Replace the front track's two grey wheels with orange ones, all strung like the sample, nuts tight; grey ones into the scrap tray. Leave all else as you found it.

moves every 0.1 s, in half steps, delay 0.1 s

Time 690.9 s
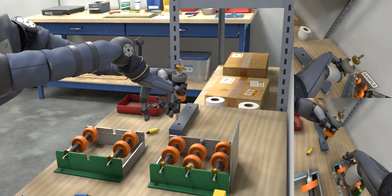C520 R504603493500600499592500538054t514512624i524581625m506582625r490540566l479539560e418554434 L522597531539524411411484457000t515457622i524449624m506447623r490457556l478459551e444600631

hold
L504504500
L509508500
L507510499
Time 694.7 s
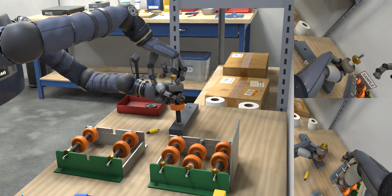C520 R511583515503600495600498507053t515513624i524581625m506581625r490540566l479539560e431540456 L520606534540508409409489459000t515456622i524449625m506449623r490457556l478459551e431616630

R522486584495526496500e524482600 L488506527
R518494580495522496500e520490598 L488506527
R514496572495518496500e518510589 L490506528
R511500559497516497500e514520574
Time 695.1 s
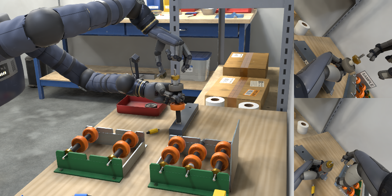C520 R517579531504600492599495488053t515513624i524581625m506581625r490540566l479539560e437536478 L520606534540508409409489460000t515455622i524448625m506448624r490457556l478459551e431616631

R505500537e508514543
R499498517498502499500e503508514
R496496505
hold
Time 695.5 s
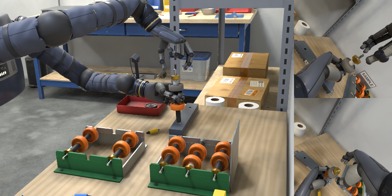C520 R519580539504599490598494481053t515513624i524581625m506581625r490540566l479539560e438539489 L520606534540508409409489460000t515455622i524448625m506448624r490457556l478459551e431616631

R495496507 L490506528
R494496508
R495498507t500504500i500496501m500496500
R496512505498502499500t500505500i500495501m500495500
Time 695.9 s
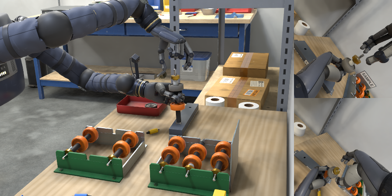C520 R519580539504599490598494481053t515513624i524581625m506581625r490540566l479539560e439539488 L520606534540508409409489460000t515455622i524448625m506448624r490457556l478459551e431616631

R497528503498504499500t500505500i500495500m500495500
R498534504498506499500t500504500i500494500m500495500
R498530504t500504500i500494500m500495500
R496516505501502498500t500504500i500495500m500495500
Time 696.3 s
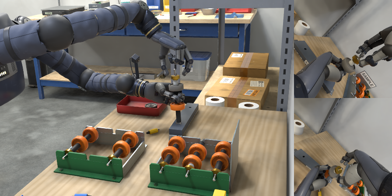C520 R520586538504599490597494478041t515518624i524574626m506574625r490540566l479539560e439542488 L520606534540508409409489460000t515455622i524448625m506448624r490457556l478459551e431616631

R495502507t500504500i500494500m500495500
Rt499504500i500494500m500495500
Rt499504500i500494500m500495500
Rt500505500i500494500m500495500
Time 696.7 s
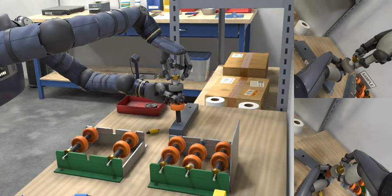C520 R520588537504599490597494477029t515523625i524566626m506568625r490540566l479539560e439544487 L520606534540508409409489460000t515455622i524448625m506448624r490457556l478459551e431616631

Rt500502500i500494500m500495500
Rt500500499i500498500m500495500
Rm500495500
Rm500495500
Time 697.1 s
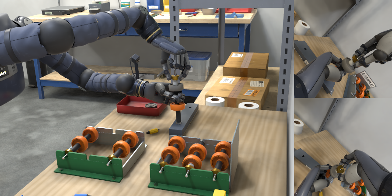C520 R520588537504599490597494477022t515524625i524562626m506561626r490540566l479539560e439544487 L520606534540508409409489460000t515455622i524448625m506448624r490457556l478459551e431616631

Rt500501500m500495500
hold
R494496508497498501500t501511498i499492497m500495497r500500499l500501499
R494496508497486501500t502522494i498487495m500491494r500500497l500500497e501514487
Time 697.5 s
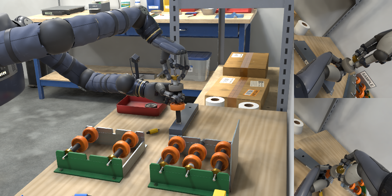C520 R520588537504599490597494477021t515524624i524562626m506557626r490540566l479539560e439544487 L520606534540508409409489460000t515455622i524448625m506448624r490457556l478459551e431616631

R494496508499470502500t502524493i498486495m499490494l501500497
R495496507498452504500t502525492i497485495m499489494r500500497l501500497
R494496508496438505500t501528490i497483494m499489494r500500497l501501497
R494496508495428507500t499529489i497481493
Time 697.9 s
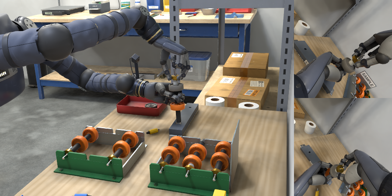C520 R520588537504599490600496505017t519526624i524562626m505554624r490540562l479539556e439546482 L520606534540508409409489460000t515455622i524448625m506448624r490457556l478459551e431616631

R494496508496420509500t496529489r500500497l500500498
R494496508496416509500t494527490i496479492m501492496l500500498
R493496510497414507500i495478491m501495497r499501497l500500498e504516506
R491496511497420507500i495476491m500498499l500501498e505506524
